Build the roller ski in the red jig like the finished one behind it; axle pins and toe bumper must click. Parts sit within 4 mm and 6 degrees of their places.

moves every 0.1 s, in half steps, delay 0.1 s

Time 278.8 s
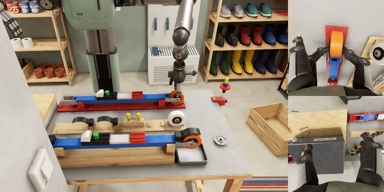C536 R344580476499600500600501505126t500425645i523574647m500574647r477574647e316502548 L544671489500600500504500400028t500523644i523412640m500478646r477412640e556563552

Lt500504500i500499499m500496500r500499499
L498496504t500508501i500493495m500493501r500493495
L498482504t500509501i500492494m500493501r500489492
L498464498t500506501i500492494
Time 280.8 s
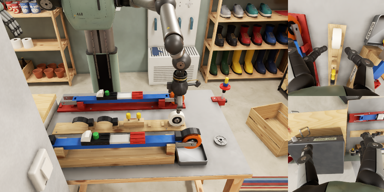C536 R344580476499600500600501505126t500425645i523574647m500574647r477574647e316502548 L539660446500600500504500400047t500533645i523398629m500468646r477398629e524563516

hold
hold
hold
hold
L502520504t500497500m500503500
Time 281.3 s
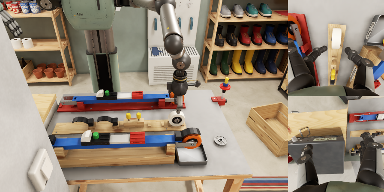C536 R344580476499600500600501505126t500425645i523574647m500574647r477574647e316502548 L539660446501600500504500400047t500533645i523398629m500468646r477398629e524563516

L504542504500500502500t500494500m500507500
L502550504t500490500m500510500
L500542504t500489500m500510500
L498524504t500490498i500502501m500515496r500502502e486528494
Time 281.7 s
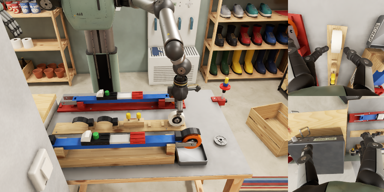C536 R344580476499600500600500505126t500425645i523574647m500574647r477574647e316502548 L540668446500600500504500400033t500527645i523398629m500476646r477398629e522570515

L498506504t500501500i500500499m500500501r500499500e490516496
Lt500490497i500501501m500516495r500501501e492508496
Lt500474489i500502502m500537480r500504503
Lt500461478i500505504m500551461r500506505
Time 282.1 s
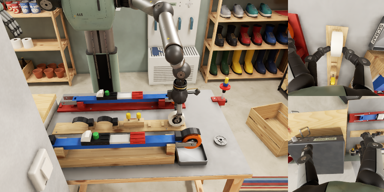C536 R344580476499600500600501505126t500425645i523574647m500574647r477574647e317503548 L539671446500600500504500400025t500523644i523399630m500481646r477399631e522571515

Lt500462477i500506505m500551461r500506505
Lt500463479i500506505m500550463r500505504
Lt500465481i500507505m500549465r500504503
Li500507505
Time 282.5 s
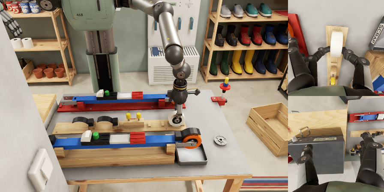C536 R344580476499600501600501505126t500425645i523574647m500574647r477574647e317503548 L539671446500600500504500400023t500521643i523405636m500481646r477408638e522571515

Lt500466482i500507504m500549466r500503502
L498488504i500507504
L500472504i500507504
L494444506i500507504
